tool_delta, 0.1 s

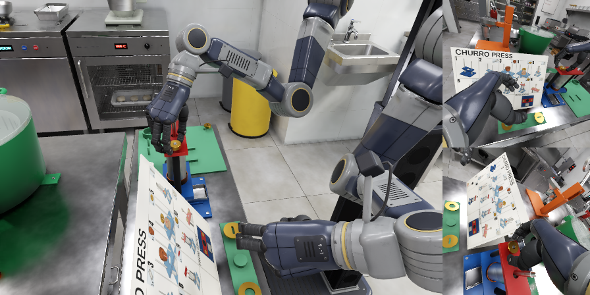R -98 391 550, 0 100 0, -47 0 -88, 38, tips 15 20 124, 23 73 125, 6 73 125, -10 40 65, -22 40 59. L 90 392 315, -20 67 72, 96 0 27, 59, tips 15 -9 124, 23 -84 125, 6 -84 125, -10 -41 66, -21 -39 60. Base. Camera 643, 2 59 81, 100 -4 0

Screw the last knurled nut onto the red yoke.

R501500500500500500493t500504500i500496500m500495500r500500501l501499501 L500500500500500500499t500501500i500500500m500499500r500500500l500500500 B500500500
